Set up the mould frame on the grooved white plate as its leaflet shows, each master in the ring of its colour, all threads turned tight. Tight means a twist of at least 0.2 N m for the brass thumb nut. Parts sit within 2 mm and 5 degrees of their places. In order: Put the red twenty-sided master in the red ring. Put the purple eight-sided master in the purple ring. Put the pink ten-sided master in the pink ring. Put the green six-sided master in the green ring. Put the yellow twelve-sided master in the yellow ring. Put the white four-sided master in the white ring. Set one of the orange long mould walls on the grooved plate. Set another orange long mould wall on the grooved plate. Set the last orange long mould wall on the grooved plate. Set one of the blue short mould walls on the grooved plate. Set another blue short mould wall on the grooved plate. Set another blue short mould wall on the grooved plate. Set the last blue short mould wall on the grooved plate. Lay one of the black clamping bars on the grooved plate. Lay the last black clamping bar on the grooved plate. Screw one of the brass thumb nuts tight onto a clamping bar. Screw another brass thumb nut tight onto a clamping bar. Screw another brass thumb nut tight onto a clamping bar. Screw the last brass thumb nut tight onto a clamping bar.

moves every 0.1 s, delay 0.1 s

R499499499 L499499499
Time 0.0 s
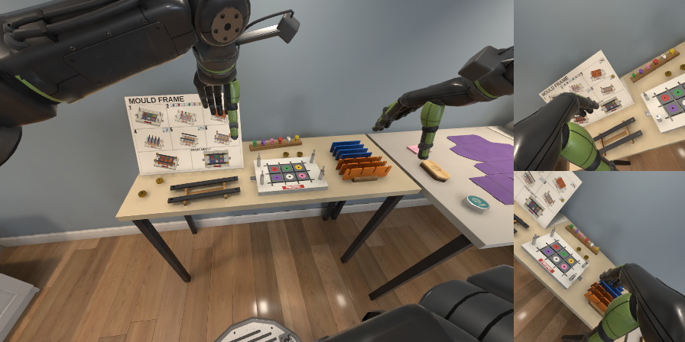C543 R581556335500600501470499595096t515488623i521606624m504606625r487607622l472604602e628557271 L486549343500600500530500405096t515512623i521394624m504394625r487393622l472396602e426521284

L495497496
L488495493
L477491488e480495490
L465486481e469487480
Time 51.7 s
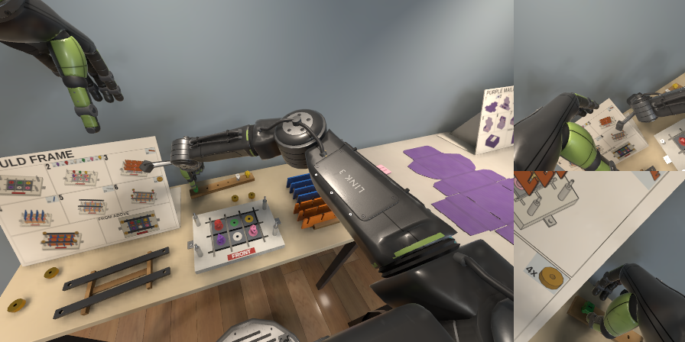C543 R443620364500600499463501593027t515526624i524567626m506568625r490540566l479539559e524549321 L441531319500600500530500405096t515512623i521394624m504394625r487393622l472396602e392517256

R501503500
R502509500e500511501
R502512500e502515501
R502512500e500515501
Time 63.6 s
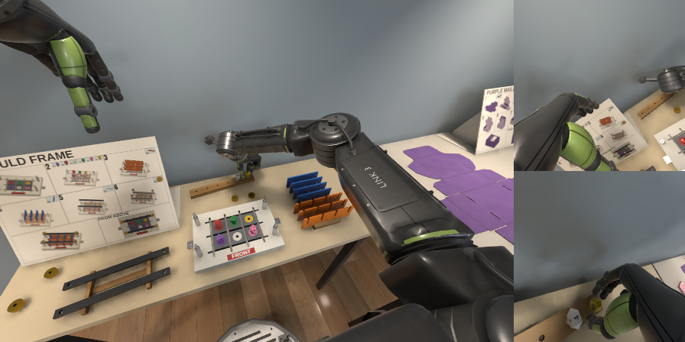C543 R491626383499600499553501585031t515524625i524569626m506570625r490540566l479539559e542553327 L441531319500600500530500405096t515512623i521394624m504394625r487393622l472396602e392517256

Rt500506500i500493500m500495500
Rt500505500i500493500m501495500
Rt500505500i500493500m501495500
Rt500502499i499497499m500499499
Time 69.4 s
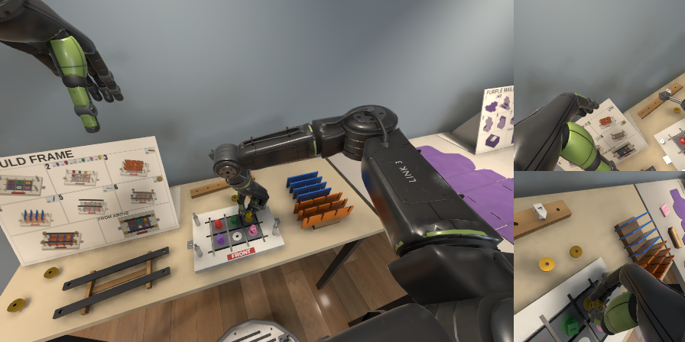C543 R494622334482594472577531556011t515533624i523556626m506563625r490543556l478542551e556549327 L441531319500600500530500405096t515512623i521394624m504394625r487393622l472396602e392517256

hold
hold
hold
R500500500
R500502500t500507498
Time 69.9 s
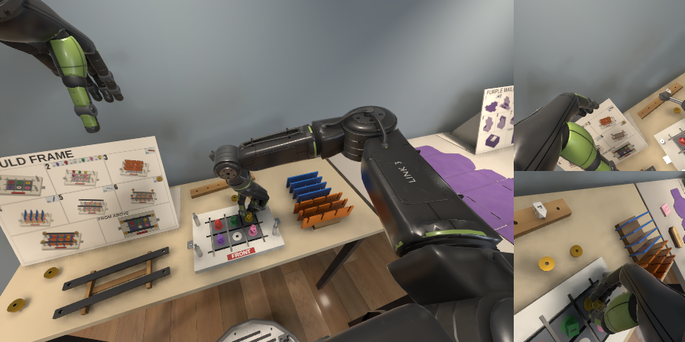C543 R495623333482594472577531556011t514533624i523556625m506562625r490543556l478542551e556549327 L440531319500600500530500405096t515512623i521394624m504394625r487393622l472396602e392517256

R501504499
R501504499
hold
hold
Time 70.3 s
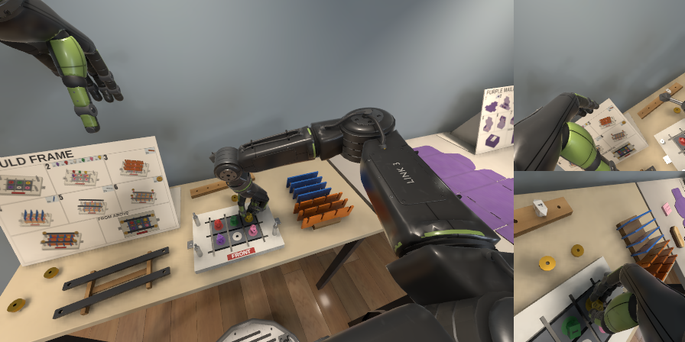C543 R494625334482594472577531556011t514533624i523556625m506562625r490543556l478542551e556550327 L440531319500600500530500405096t515512623i521394624m504394625r487393622l472396602e392517256

Rt500506498m500496498
Rt500502500m500499500
Rt500499500i500501500m500501500
Rt500497500i500504500m500503500
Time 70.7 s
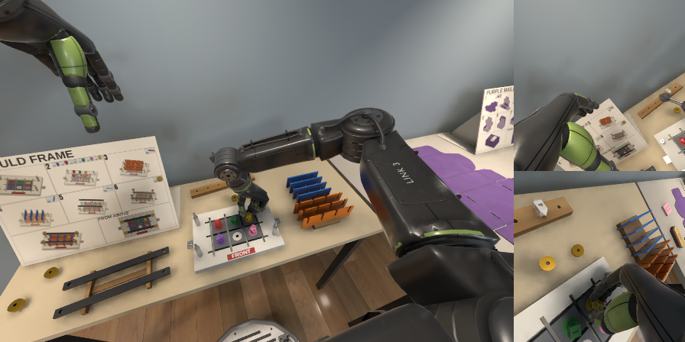C543 R494625334482594472577531556012t515532624i523556625m506562625r490543556l478542551e556550327 L440531319500600500530500405096t515512623i521394624m504394625r487393622l472396602e392517256

Rt500495500i500506500m500505500
Rt500491500i500513500m500511500r500498503l501498503
Rt500494500m500512500r500499503l500499503
Ri500507500m500513500r500498506l500499504
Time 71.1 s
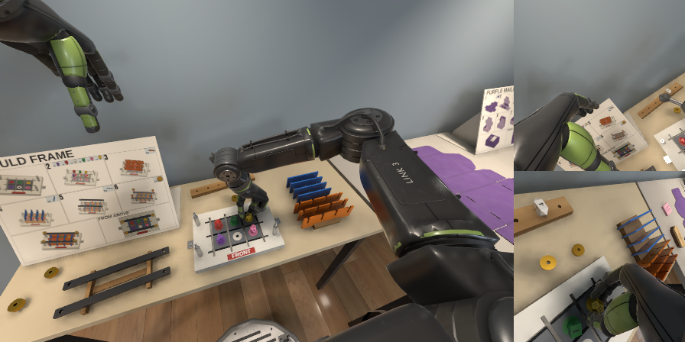C543 R494625333482594472577531556022t514527625i523563625m506565625r490543557l478542552e556550328 L440531319500600500530500405096t515512623i521394624m504394625r487393622l472396602e392517256

Rm500512501r500499503
Rm500511501l501498504
R505497503m500511501r500500502
R505490503r500501503l501499503e503491499
